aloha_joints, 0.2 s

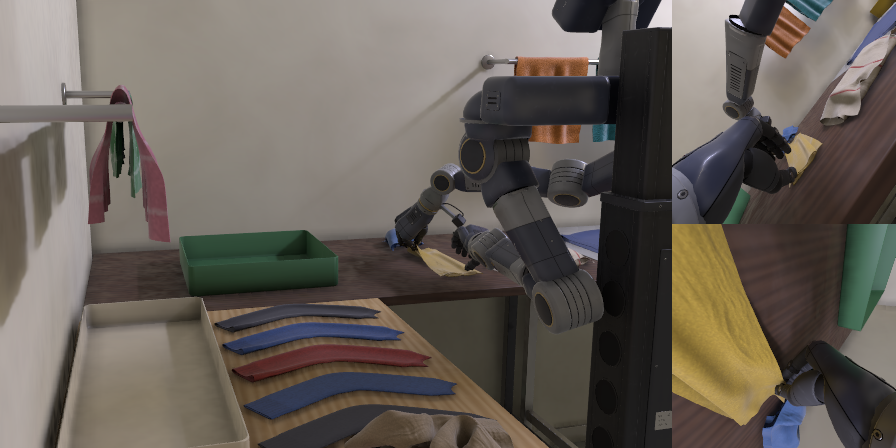R joints -21 72 -59 25 44 -50 -65, 688 128 28, 67 -31 -67, 0 91 -42, 0, tips 13 41 125, 20 51 126, 4 50 127, -13 47 122, -28 49 109. L joints 18 -36 -27 124 21 -13 -53, 413 95 50, 70 2 -71, -67 36 -65, 21, tips 15 -29 125, 21 -65 126, 4 -64 126, -12 -64 122, -28 -67 109. Torso joints 474. Base. Camera -1166 845 468, 95 -25 -19, -26 -97 0
[0.317, -0.637, -0.466, 2.170, 0.369, -0.234, -0.922, 0.21, 0.015, -0.029, 0.125, 0.021, -0.065, 0.126, 0.004, -0.064, 0.126, -0.012, -0.064, 0.122, -0.028, -0.067, 0.109, -0.372, 1.262, -1.031, 0.441, 0.764, -0.865, -1.139, 0.00, 0.013, 0.041, 0.125, 0.020, 0.051, 0.126, 0.004, 0.050, 0.127, -0.013, 0.047, 0.122, -0.028, 0.049, 0.109, 0.474, 0.000, 0.000, 0.000]

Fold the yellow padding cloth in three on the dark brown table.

[0.387, -0.653, -0.496, 2.247, 0.311, -0.374, -0.920, 0.21, 0.015, -0.029, 0.125, 0.021, -0.065, 0.126, 0.004, -0.065, 0.126, -0.013, -0.064, 0.122, -0.027, -0.067, 0.109, -0.402, 1.278, -1.029, 0.391, 0.770, -0.868, -1.155, 0.00, 0.017, 0.061, 0.117, 0.020, 0.039, 0.122, 0.005, 0.042, 0.123, -0.013, 0.047, 0.122, -0.028, 0.049, 0.109, 0.474, 0.000, 0.000, 0.000]
